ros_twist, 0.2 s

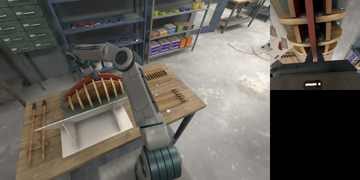R 691 94 1032, 0 -33 -94, 100 1 0, 12. Base. Camera -4 118 1610, 62 -28 -74, -41 -91 0

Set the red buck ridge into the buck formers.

twist: {linear: {x: 0.002, y: 0.002, z: -0.089}, angular: {x: 0.00, y: 0.00, z: 0.00}}
gripper: {position: 0.000}
cmd_vel: {linear: {x: 0.000, y: 0.000}, angular: {z: 0.00}}
